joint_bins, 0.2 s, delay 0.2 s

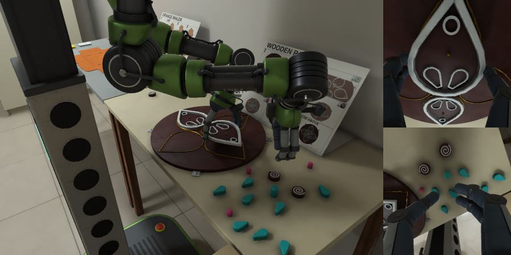R joints 46 -16 110 39 -102 80, 310 -359 158, 0 0 -100, -51 -86 0, 25, tips 0 -22 145, 12 20 146, -12 21 147. L joints -43 15 60 26 -105 42, 346 -83 67, 0 1 -100, -100 2 0, 119, tips 0 68 146, 12 -67 147, -12 -69 147. Torso joints 808. Base. Camera -180 -726 598, 45 72 -53, 83 -56 -5

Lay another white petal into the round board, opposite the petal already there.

128 128 128 128 128 128 51 128 128 128 128 128 128 128 128 128 128 128 127 128 129 128 212 128 128 128 128 128 128 128 128 128 128 128 128 128
